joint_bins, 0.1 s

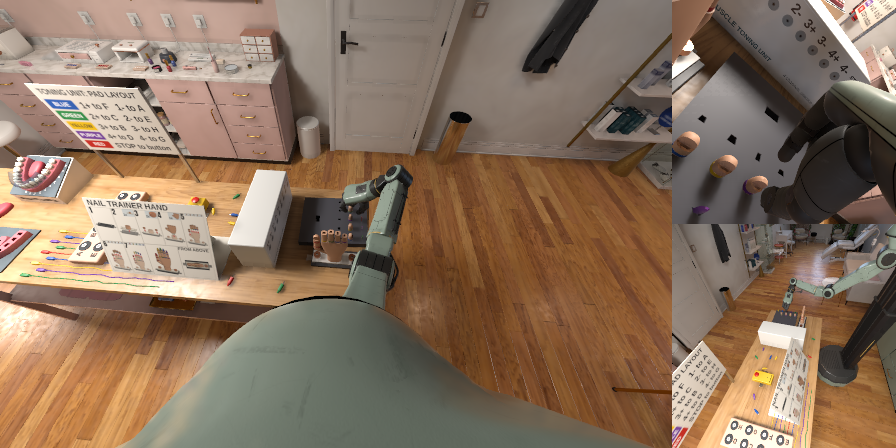R joints 25 37 60 43 -94 -100, 697 -136 952, 20 3 -98, 24 97 7, 18, tips 19 30 149, 20 82 150, 8 52 90, -13 48 80. Torso joints 752. Base. Head -6 55. Camera 102 -8 1722, 57 -6 -82, -10 -99 0

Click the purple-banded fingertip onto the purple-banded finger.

128 133 111 128 134 118 41 128 128 128 128 128 128 128 128 128 128 128 128 128 128 128 128 128 128
